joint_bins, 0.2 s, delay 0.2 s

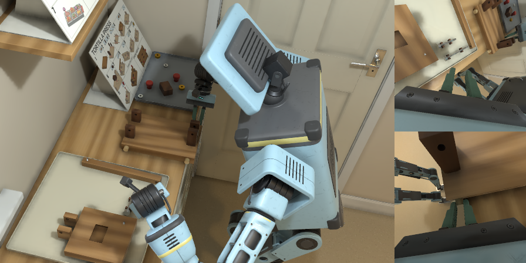R joints 33 58 -15 133 -97 86 -42, 338 -236 28, 0 49 -87, 100 1 0, 16. L joints 51 61 -6 121 -76 95 7, 401 285 168, 8 -59 -80, -64 -65 42, 25. Torso joints 430. Base. Camera 226 1167 1380, 5 -71 -71, -98 -18 10

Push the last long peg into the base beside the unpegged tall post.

128 128 128 128 128 128 128 24 128 128 128 128 128 128 128 57 128 128 128 128
